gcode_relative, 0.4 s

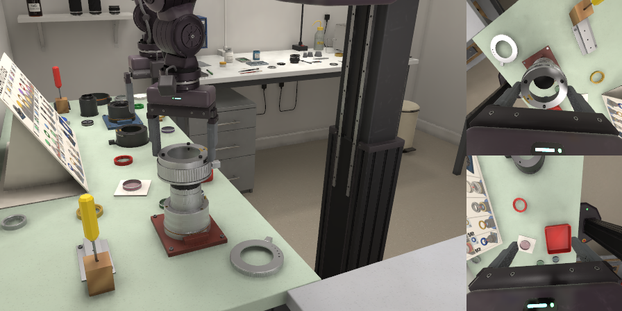R 380 -201 174, 0 0 -100, -100 0 0, 110. L 407 101 173, 0 0 -100, 81 -59 0, 93. Base. Camera 611 774 471, -38 -84 -40, -91 41 1

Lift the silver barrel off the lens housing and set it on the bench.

T2 G91 G1 X16.0 Y37.4 Z-0.1 A0.0 B0.0 C0.0 S78.0
